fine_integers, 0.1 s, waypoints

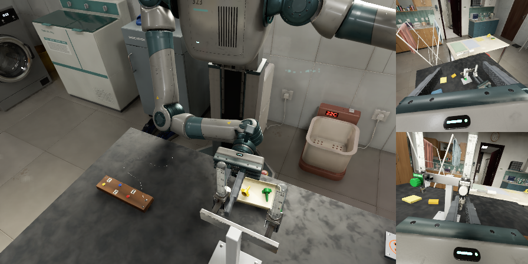R 592 195 943, 100 3 -7, 3 -100 0, 18. L 391 450 1380, 80 -41 -43, -40 -91 13, 128. Camera 895 314 1505, -64 -35 -68, -41 91 -7
59250,19548,94341,-22787,-347,-21317,1849,39100,45015,138033,23789,-3994,14564,12800

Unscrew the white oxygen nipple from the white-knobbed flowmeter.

59131,19569,94050,-22867,-429,-21232,4360,39105,45003,138054,23780,-4013,14577,12800
